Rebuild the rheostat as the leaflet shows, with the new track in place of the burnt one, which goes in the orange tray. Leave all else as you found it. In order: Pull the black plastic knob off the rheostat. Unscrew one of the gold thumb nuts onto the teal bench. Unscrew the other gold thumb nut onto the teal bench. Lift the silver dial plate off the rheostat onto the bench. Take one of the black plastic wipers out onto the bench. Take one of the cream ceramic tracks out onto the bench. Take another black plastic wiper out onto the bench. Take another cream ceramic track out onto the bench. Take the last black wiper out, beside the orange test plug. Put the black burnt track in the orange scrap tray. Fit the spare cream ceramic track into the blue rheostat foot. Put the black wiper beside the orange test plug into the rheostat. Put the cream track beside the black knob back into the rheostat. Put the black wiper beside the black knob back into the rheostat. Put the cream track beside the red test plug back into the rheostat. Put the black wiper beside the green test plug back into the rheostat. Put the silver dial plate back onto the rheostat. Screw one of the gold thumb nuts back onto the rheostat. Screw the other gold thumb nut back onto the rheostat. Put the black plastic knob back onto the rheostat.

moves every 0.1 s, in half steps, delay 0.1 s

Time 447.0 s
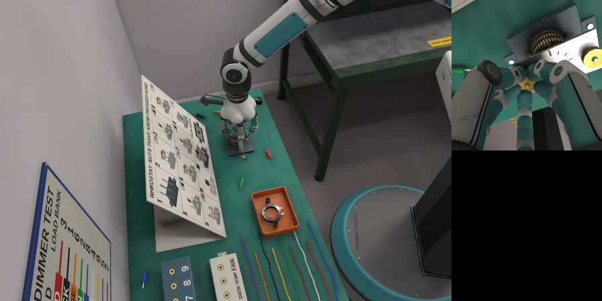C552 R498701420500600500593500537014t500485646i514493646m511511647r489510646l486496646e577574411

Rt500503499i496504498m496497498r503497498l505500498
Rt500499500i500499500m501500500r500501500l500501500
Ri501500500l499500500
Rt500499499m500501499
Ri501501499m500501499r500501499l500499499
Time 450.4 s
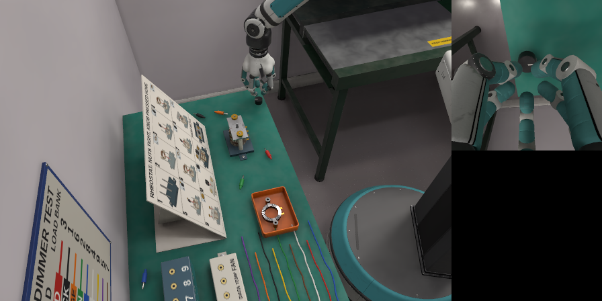C552 R516707475500600500426500567028t500478646i521493647m513518646r487518646l478493646e584578439

R502498499500398500500
R503500500500396500500
R503498500500420500500
R502498499500462500500
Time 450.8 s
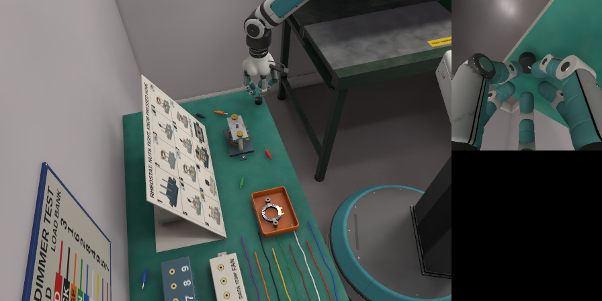C552 R516707475500600500400500495028t500478646i521493647m513518646r487518646l479493646e584578439

hold
hold
R501498502
R501508502500502500500t500496500i504499500m503503500r498503500l497499500
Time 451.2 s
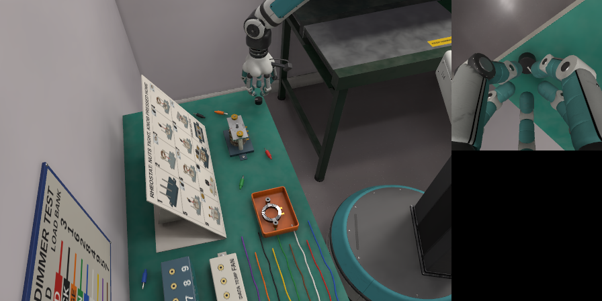C552 R516707475500600500402500478028t500478646i521493647m513518646r487518646l479493646e584578439

R502524499500504500500
R502536499501506502500m502503500
R500538500
R502534499498504501500
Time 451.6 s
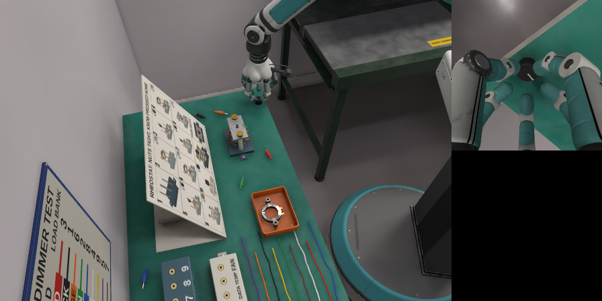C552 R515713475500600500402500481035t500474646i524492647m515520646r485520646l476493646e582581439

R502526499
R503516500
hold
hold
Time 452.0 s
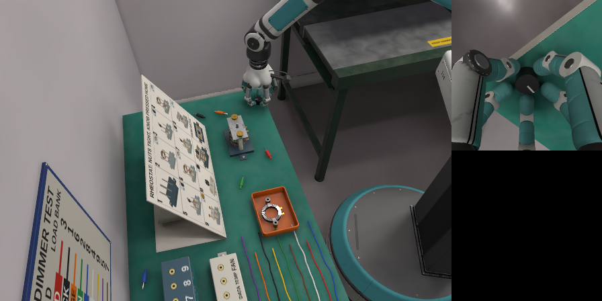C552 R515718475500600500401500483035t500474646i525492647m515521646r485521646l476492646e581585440

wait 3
R502498499
hold
hold
R502498499
hold
Rt500501500i498500500m499499500r501499500l501500500
Rt500504500i495501500m497497500r502496500l504501500
hold
Rt500504500i495502500m498496500r503496500l504501500
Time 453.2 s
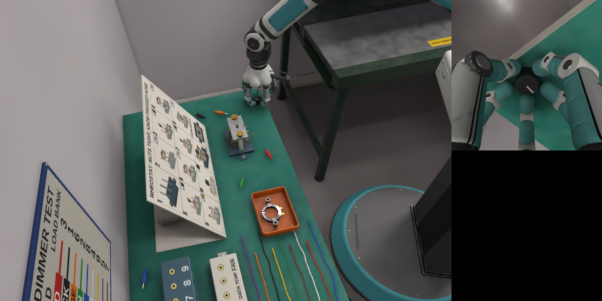C552 R515718475500600500401500483031t500476646i522493647m514519646r486519646l477493646e581585440

Rt500504500i495502500m498496500r503496500l505501500
Rt500504500i495502500m498496500
Rt500499500i500500499m499498500r500501500l500500499
Rt500509495i485505492m492489493r509489493l513504493
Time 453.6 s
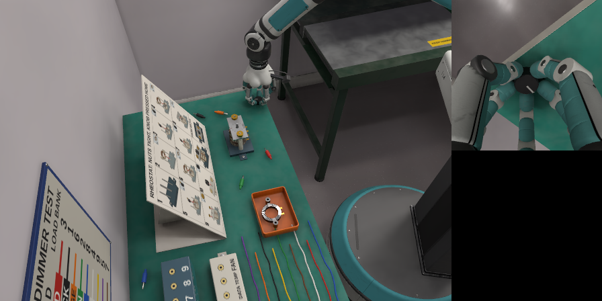C552 R515718475500600500401500483025t500479647i519494648m512516647r488517647l480493647e581585440

Rt500519489i473509482m484479483r516478483l526508483
Rt500525483i465511473m480472474r521471473l534511474
Rt500524484r520472474l533511475
Ri467511474
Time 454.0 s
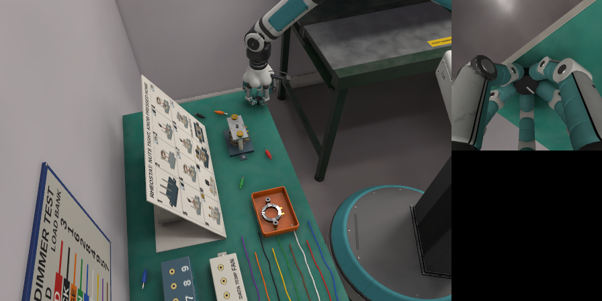C552 R515718475500600500401500483021t500481645i517494646m511515645r489515646l482494646e581585440

R502496499t500523485r519472475l532510476
R502484499m480474476
R503466500
R502442499
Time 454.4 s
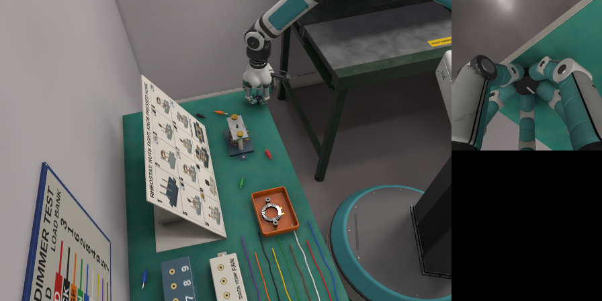C552 R515715475500600500401500483021t500481645i517494646m511515645r490515646l482495646e582583440

R501424494
R492414481500498500500
R486418460
R476438439
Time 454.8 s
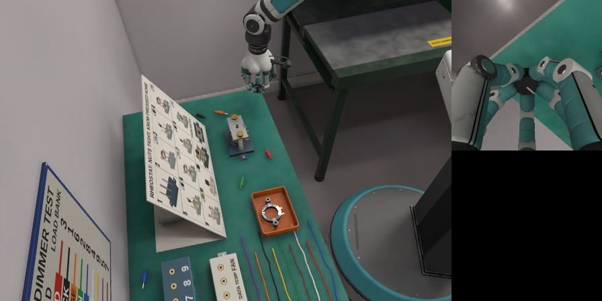C552 R514700472499600500402499482021t500481645i517494646m511515645r490515646l482495646e585574437

R470462422
R465482413500498500500
R464492411500498500500
R464496411500498500500
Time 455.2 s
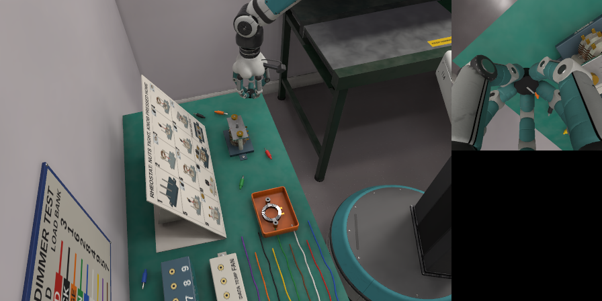C552 R507693454500600500402500481021t500481645i517494646m511515645r490515646l482495646e584569428

R465498413r518471475l532509476
R468498420
R473498429
R479498445498498501500
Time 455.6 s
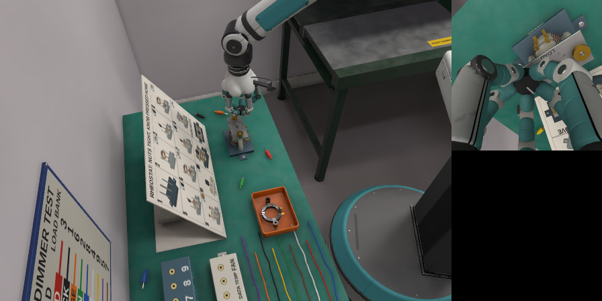C552 R499693436500600501402500481021t500481645i517494646m510515645r489515646l482494646e581571419

R485500463
R493498482
R501498494
hold
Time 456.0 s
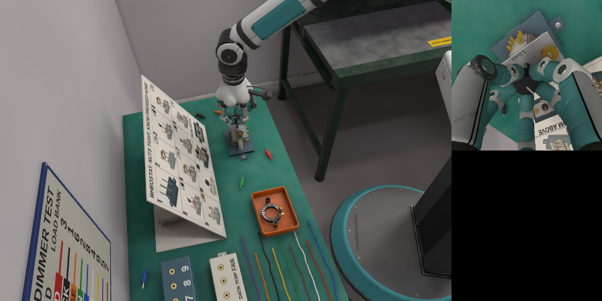C552 R496693429500600500402500480021t500481645i517494646m510515645r489515646l482494646e579572414

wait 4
R503498503
hold
hold
hold
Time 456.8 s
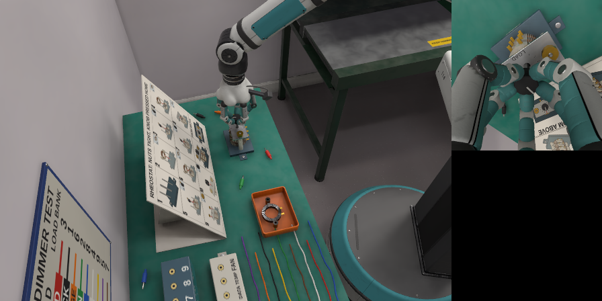C552 R496693429500600500402500480021t500481645i517494646m510515645r489515646l482494646e579572415

R503502500498506501500
R503508500498512501500
R504510502498508501500
R503508500r518471475l532511475
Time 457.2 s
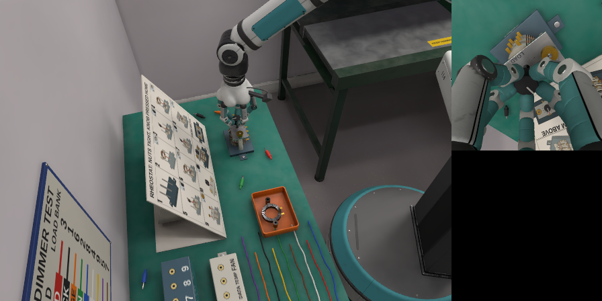C552 R496695429499600499401499485021t500481645i517494646m510515645r489515646l482494646e579573415

R503506500
R503504500
R501504502
R501504502
